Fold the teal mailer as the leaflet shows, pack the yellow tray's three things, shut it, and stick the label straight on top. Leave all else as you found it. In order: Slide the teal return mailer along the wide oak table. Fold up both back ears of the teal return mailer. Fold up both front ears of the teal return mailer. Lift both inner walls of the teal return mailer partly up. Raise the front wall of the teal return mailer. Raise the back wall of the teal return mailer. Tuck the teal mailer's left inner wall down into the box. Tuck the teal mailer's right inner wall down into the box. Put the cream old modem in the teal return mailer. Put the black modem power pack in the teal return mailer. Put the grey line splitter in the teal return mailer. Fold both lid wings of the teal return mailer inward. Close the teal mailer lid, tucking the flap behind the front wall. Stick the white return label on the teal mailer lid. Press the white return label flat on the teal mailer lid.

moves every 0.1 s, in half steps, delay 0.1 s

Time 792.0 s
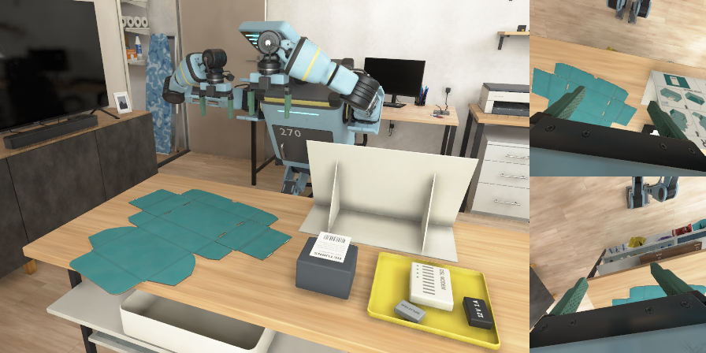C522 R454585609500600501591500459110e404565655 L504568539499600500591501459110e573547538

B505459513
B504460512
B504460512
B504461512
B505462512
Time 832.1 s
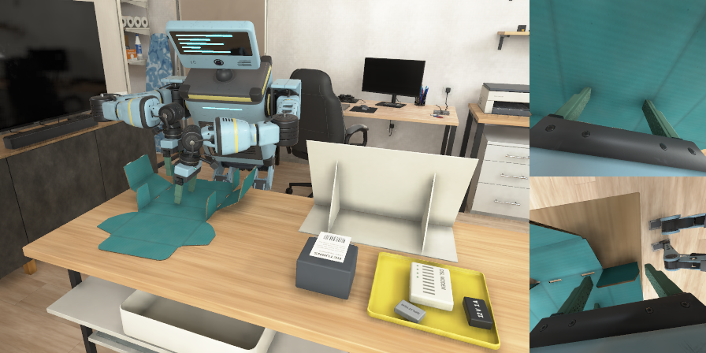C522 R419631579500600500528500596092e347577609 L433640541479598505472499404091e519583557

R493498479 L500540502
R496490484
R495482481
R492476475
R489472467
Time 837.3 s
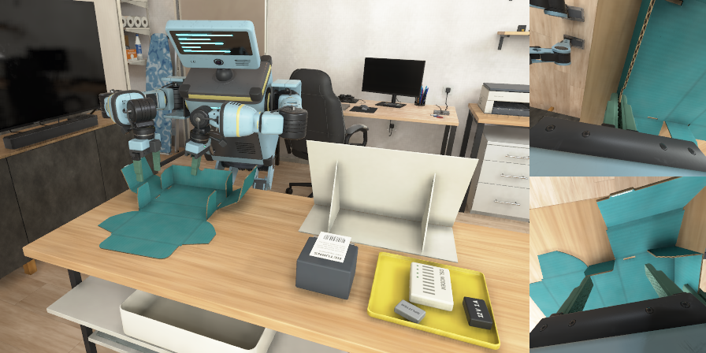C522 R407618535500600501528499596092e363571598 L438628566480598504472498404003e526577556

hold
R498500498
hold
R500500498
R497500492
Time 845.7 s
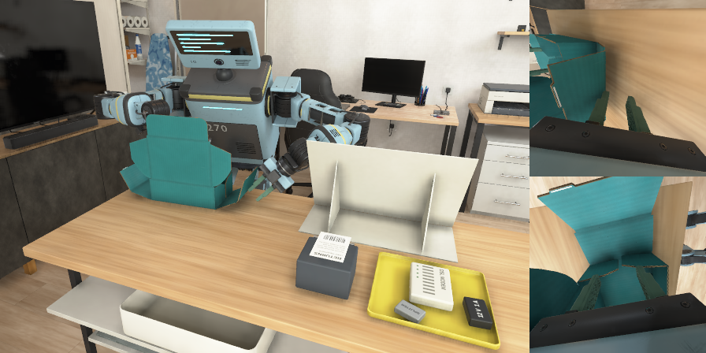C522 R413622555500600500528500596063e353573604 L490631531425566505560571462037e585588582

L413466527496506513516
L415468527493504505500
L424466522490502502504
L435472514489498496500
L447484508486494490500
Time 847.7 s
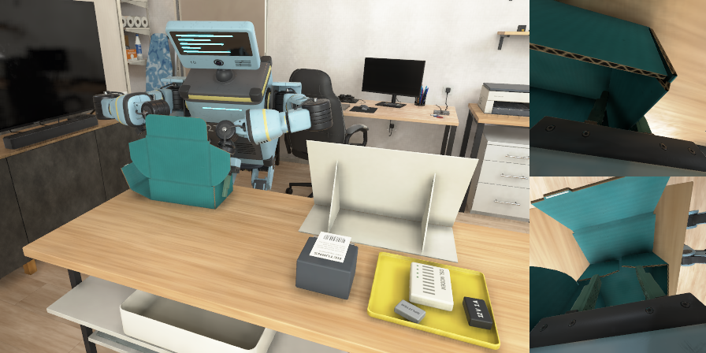C522 R413622555500600499528501596062e353574604 L464635533486590458595500469027e547571559

L511496494
L504496497500500500500
L502496498
hold
hold
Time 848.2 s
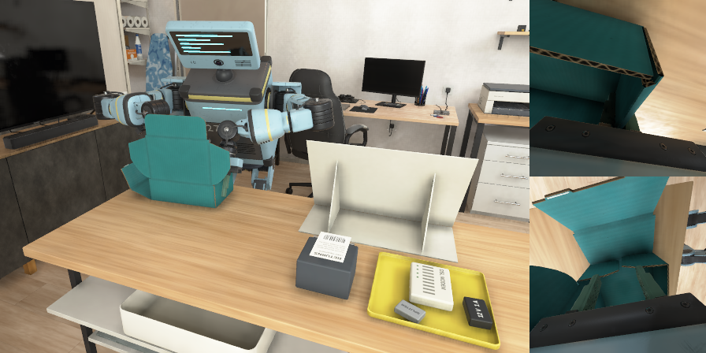C522 R413622555500600499528501596062e353574604 L466635533488590458595499470009e548571560

L502508498500500502506
L502518498
L502526498
L502528498
L502532498
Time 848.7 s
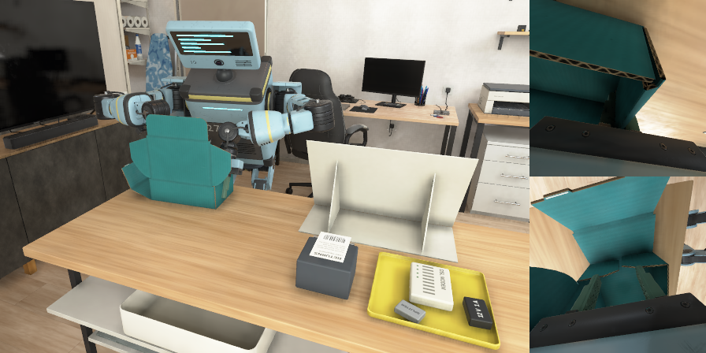C522 R413622555500600499528501596062e353574604 L466636532487589457595500470009e548572560

L502536498
L502536498
hold
hold
L499528496498502500506
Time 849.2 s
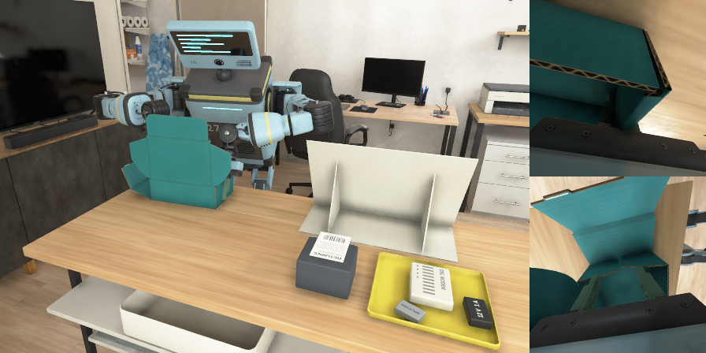C522 R413622555500600499528501596062e353574604 L466638533487590459595500470009e548573559

hold
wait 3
R498492500 L499520496498502500510
R498470502502506500487 L499514496498502500505
R491458507500532500500 L501512496
R482464517500558500475
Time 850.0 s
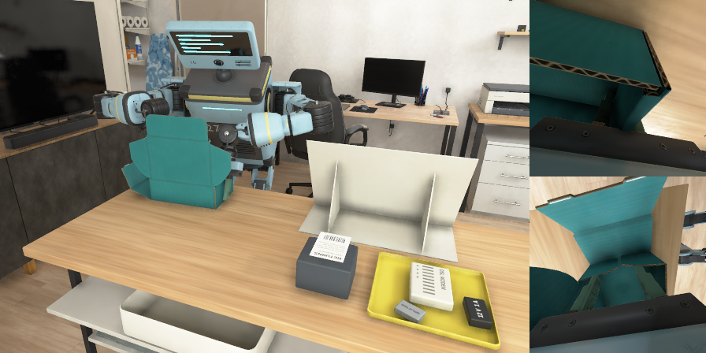C522 R413620555500600500529500596061e353573604 L466638533487591460595500470019e548573559

R477472522500572500500e479478519 L499512496
R475474522500576498488e477478522
R471474521499576496500e470482529
R463480522499574494500
R445488523498572486500
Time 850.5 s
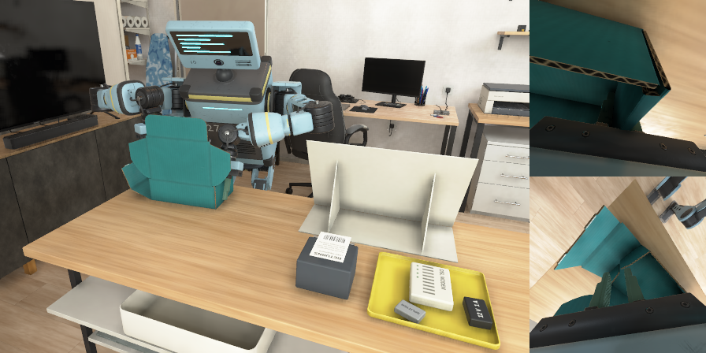C522 R406610562501600499584500554024e345567612 L466638533487590459595500470014e548572560

R425500526497572480500
R413504524494570477500 L500514498498500500500
R413508524492570475500
R418518521492562471500e442520608
R431532515489550467500 Le502502500
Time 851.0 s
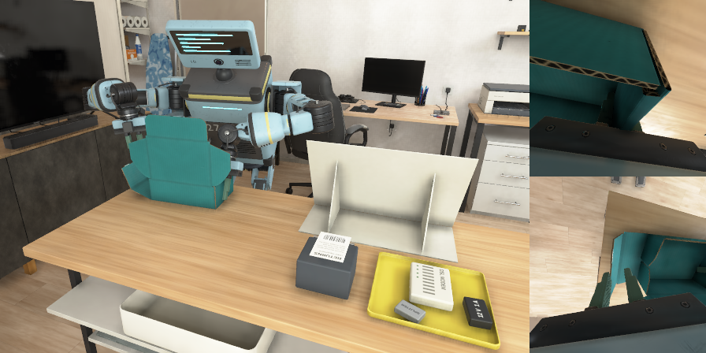C522 R387610568515598490599484498024e330572631 L466638533487590459595500470014e548573560

R458560504483526456500
R487586494474502447500
R524596482469490442500
R546580473469488446500
R537548478479492467500
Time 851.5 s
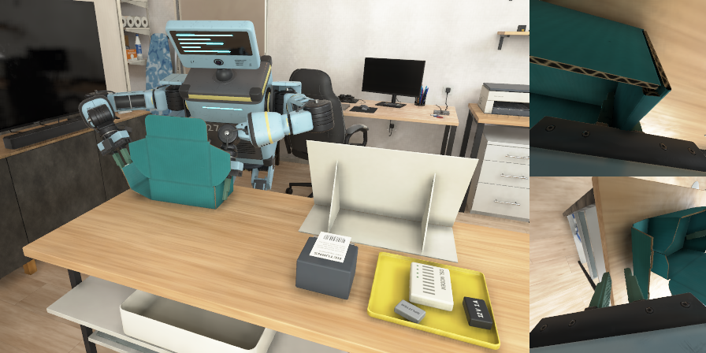C522 R381629568556576467578438489024e322585657 L466638533487590459595500470014e548572559

R517520489
hold
hold
hold
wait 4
R540490484495498493507
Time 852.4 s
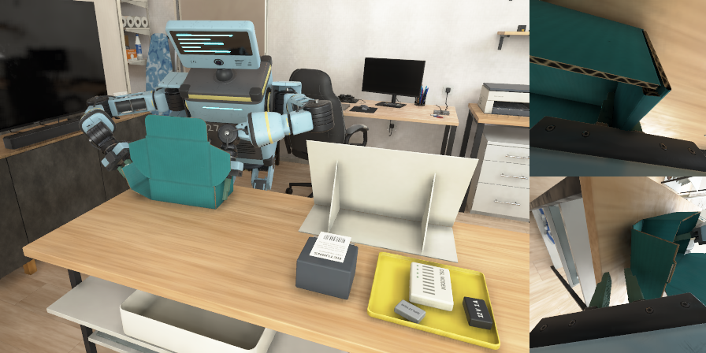C522 R385633566564568464572430495024e322587657 L466638533487590459595500470014e548572559

R578478470488496488523
R592468466486496488500
R587462471489498492518e513502451
R585466473491498497500e514496447
R575468476492498503504e516488445
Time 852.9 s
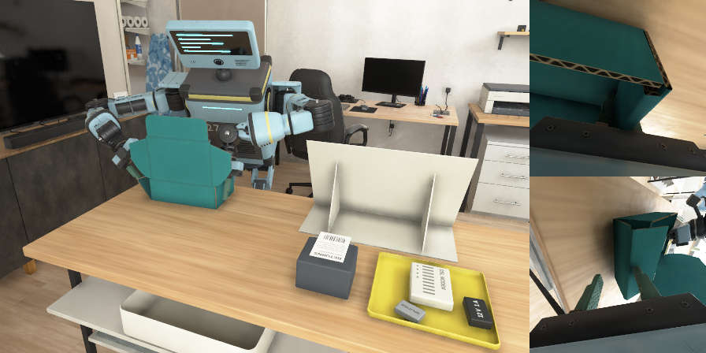C522 R403624559570558459565424503061e325588646 L466638533487590459595500470014e548572560

R563474476493500509500e518486445
R551482476494504515500
R535496478498508527500
R518508483501514536500
R507512483504518542500
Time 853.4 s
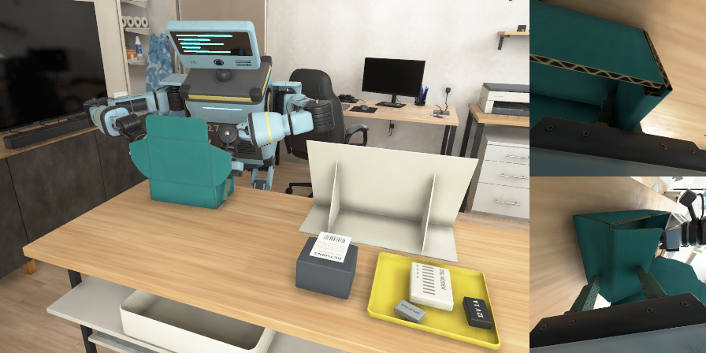C522 R417620554559567454576436504065e330583632 L466638533487590459595500470014e548572560

R504514483509520545500
R502516484510524549500
R500520486510524549497e557462424
R498528488509524547500e567466425
R495534491511524545500e567474433
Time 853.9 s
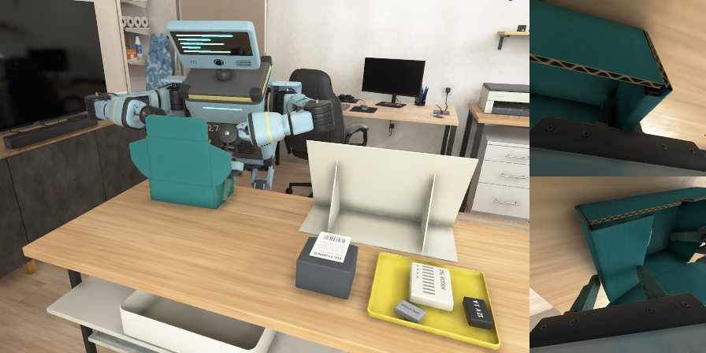C522 R417623550520585452594469486065e340576617 L466638533487590459595500470014e548572560

R489540494510520537493
R483540496508514527480
R482538503504506516500
R483528505501502506490
R481518505502500502487
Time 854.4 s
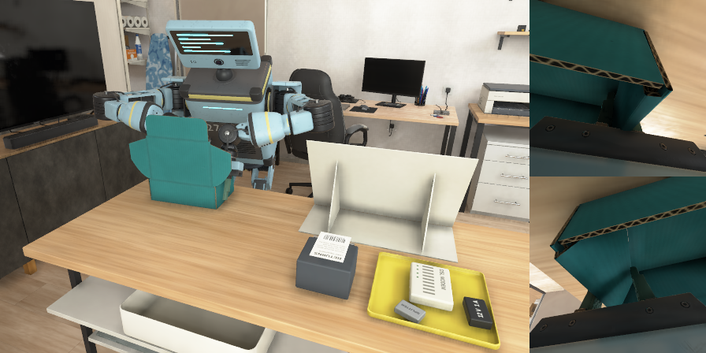C522 R414633550487590458596500470038e351574606 L466638533487590459595500470014e548572560

R482510503502500500464
R484502502
R490498500
R498496498
hold
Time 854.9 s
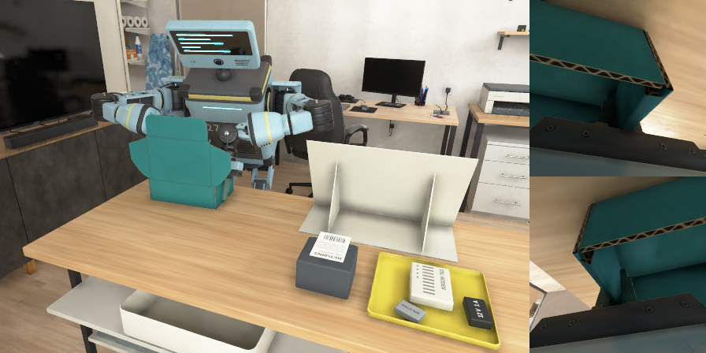C522 R411634551487590458595500470010e349575607 L466638533487590459595500470014e548572559

L500512498
R500498498
hold
hold
R500510498500500498506
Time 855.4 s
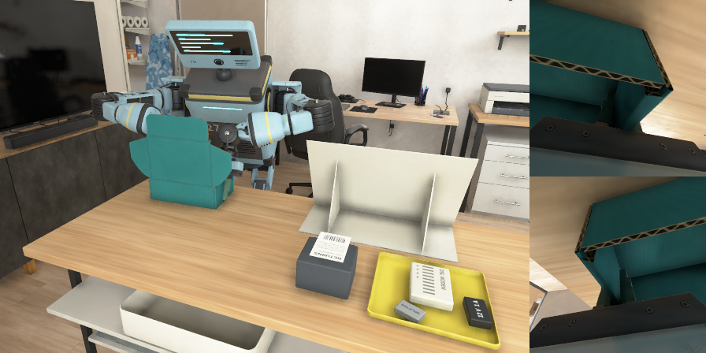C522 R411634551487590458595501470009e349575607 L466638533487590459595500470014e548572560

R500522498
R500528500
R500534500
R500536500502500500506
R500536500e504510497
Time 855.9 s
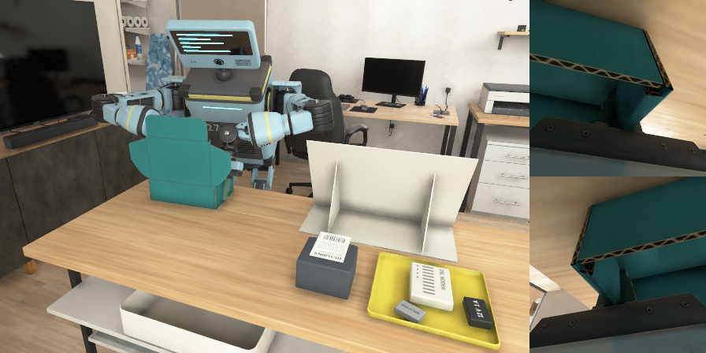C522 R411637551487590457595500470010e349577607 L466638533487590459595500470014e548572559

hold
hold
hold
hold
hold
